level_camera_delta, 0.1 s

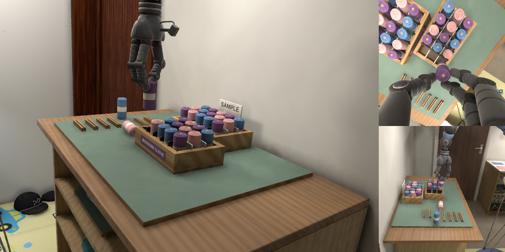R -107 137 892, 1 100 -2, -46 -2 -89, 17, tips 0 -22 176, 15 26 178, -15 8 177. Base. Camera 339, 2 28 96, 100 -8 0

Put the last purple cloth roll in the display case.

R512509495500500499485t500507497i500490497m500499500 B500500500
